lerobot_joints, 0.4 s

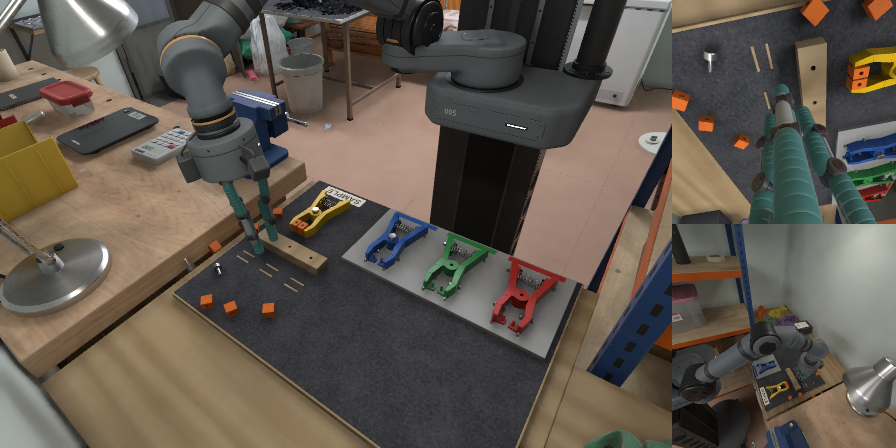R joints 61 -51 49 74 -8 69 24, 582 -170 69, 0 16 -99, -86 -51 -8, 26. Torso joints 762. Base. Camera 902 260 529, -59 -48 -65, -59 81 -7
{"j1.pos": 61.5, "j2.pos": -51.3, "j3.pos": 49.4, "j4.pos": 74.0, "j5.pos": -8.2, "j6.pos": 69.1, "j7.pos": 24.1, "grip.pos": 20, "t1.pos": 761.7, "forward.pos": 0.0, "left.pos": 0.0, "turn_left.pos": 0.0}

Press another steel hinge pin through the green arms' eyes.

{"j1.pos": 52.5, "j2.pos": -39.6, "j3.pos": 54.2, "j4.pos": 65.0, "j5.pos": -16.4, "j6.pos": 72.0, "j7.pos": 67.8, "grip.pos": 20, "t1.pos": 761.7, "forward.pos": 0.0, "left.pos": -0.1, "turn_left.pos": 0.0}
